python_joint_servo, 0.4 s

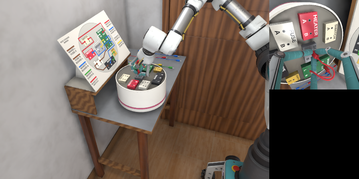R joints 142 21 -126 113 92 -77 125, 674 -121 932, 38 -34 -86, 64 -57 52, 8, tips 0 -10 199, 9 4 199, -10 5 199. Torso joints 197. Base. Camera 351 764 1553, 29 -73 -61, -94 -32 -7
arm.servo_j([2.486, 0.358, -2.195, 1.972, 1.613, -1.345, 2.176])
arm.gripper.move(0.008)
arm.move_thumb(0.000, -0.010, 0.199)
arm.move_index(0.009, 0.004, 0.199)
arm.move_middle(-0.010, 0.005, 0.199)
torso.move(0.197)
base.move(0.000, 0.000, 0.000)

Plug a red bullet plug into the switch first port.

arm.servo_j([2.508, 0.364, -2.170, 1.953, 1.648, -1.372, 2.139])
arm.gripper.move(0.004)
arm.move_thumb(0.000, 0.004, 0.193)
arm.move_index(-0.008, -0.005, 0.191)
arm.move_middle(0.009, -0.005, 0.191)
